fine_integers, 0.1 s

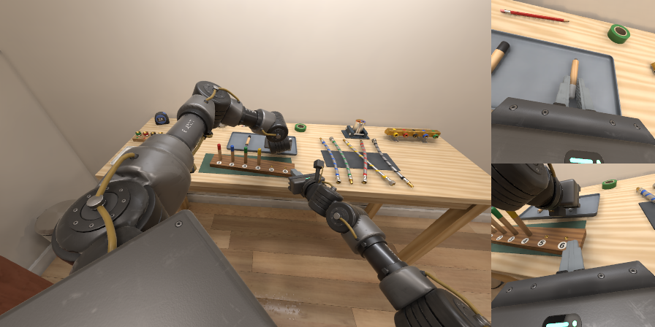R 593 354 33, 45 83 -33, 88 -47 0, 0. L 699 536 20, 62 52 -58, 64 -77 -1, 13. Camera 103 64 535, 49 58 -65, 76 -64 0
59262,35362,3327,-18583,-11075,-13212,0,69869,53571,1986,-23985,-8574,-12251,1318

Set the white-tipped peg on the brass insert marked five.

59368,35252,2625,-18759,-11163,-13075,0,69978,53514,1872,-23998,-8575,-12231,830
